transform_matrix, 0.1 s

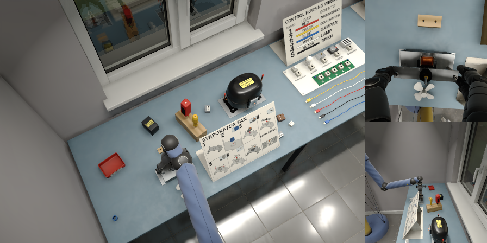R 404 -849 91, 0 2 -100, -86 -51 -1, 147, tips 0 -86 177, 15 83 178, -15 83 178. Base. Camera 272 -321 1642, 6 -44 -89, -100 -4 -4
matrix: 0.510 -0.860 0.002 0.404 -0.860 -0.510 0.017 -0.849 -0.013 -0.011 -1.000 0.091; gripper: 0.147; thumb: 0.000 -0.086 0.177; index: 0.015 0.083 0.178; middle: -0.015 0.083 0.178
base: 0.000 0.000 0.000

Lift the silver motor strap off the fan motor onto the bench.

matrix: 0.510 -0.860 0.002 0.404 -0.860 -0.510 0.017 -0.848 -0.013 -0.010 -1.000 0.091; gripper: 0.129; thumb: 0.000 -0.062 0.182; index: 0.015 0.065 0.183; middle: -0.015 0.065 0.182
